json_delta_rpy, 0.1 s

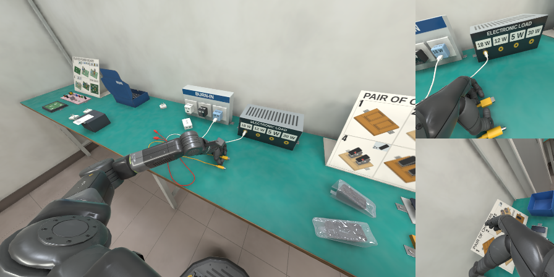R 538 -289 431, 86 45 -24, 41 -89 -19, 96, tips 15 -12 123, 21 106 124, 4 106 125, -13 107 122, -28 104 102. L 511 191 -4, 6 -42 -91, -99 -13 0, 14, tips 17 -26 106, 17 -68 108, 6 -44 74, -10 -40 66, -21 -39 60. Base. Head 28 37. Camera 128 41 506, 63 38 -68, 47 -88 -6

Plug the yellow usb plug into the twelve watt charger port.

{"left": {"grip": 0.09}}
